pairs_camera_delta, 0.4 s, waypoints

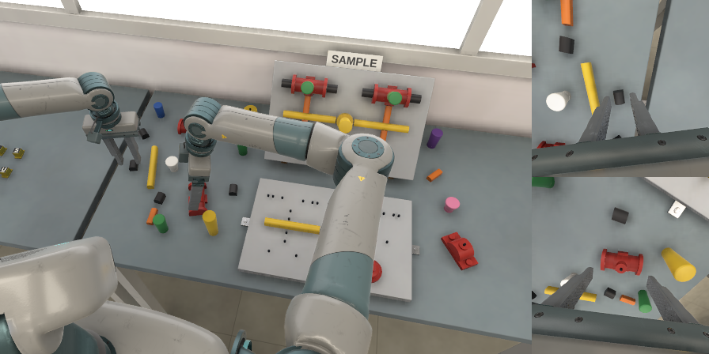R -188 26 1069, -23 57 79, 12 82 -56, 105. L -385 -51 1163, 3 56 83, -100 8 -2, 37. Base. Camera 964, -2 -56 -83

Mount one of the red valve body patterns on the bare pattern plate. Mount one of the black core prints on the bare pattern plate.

R: position x=+3 y=+26 z=+38 rotation rx=+0.2 ry=-0.3 rz=+0.2 | L: position x=+4 y=+15 z=+23 rotation rx=+0.2 ry=-0.3 rz=+0.2 | base forward=+0 left=+0 turn_left=+0.0
